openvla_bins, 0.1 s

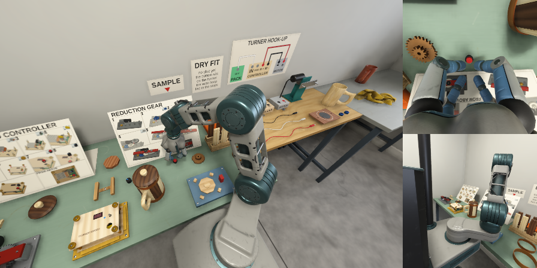R -141 101 770, -13 62 77, -91 -38 15, 32, tips 0 -25 157, 25 0 157, 0 25 157, -25 0 157. Base. Camera 698, 0 -70 -71

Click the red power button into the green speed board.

128 129 128 123 133 124 51 128 128 128 128 128 128 128 128 128 128 128 128 128 128 128
